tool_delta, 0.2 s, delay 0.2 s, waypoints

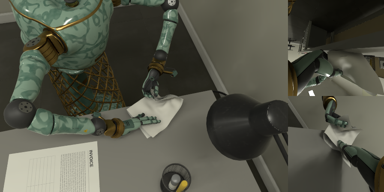R -21 782 351, 22 98 0, 89 -20 40, 25, tips 47 87 62, 22 121 81, 4 129 86. L 38 701 459, 17 -37 -91, 75 -55 36, 0, tips 12 -29 106, 18 -40 105, 3 -40 106. Camera 1505, 0 84 55, 100 0 0

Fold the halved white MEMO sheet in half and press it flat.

R500498503503500500485t499500500i502499501m499493508 L507479499546510541500t502483494i499508497m500505497
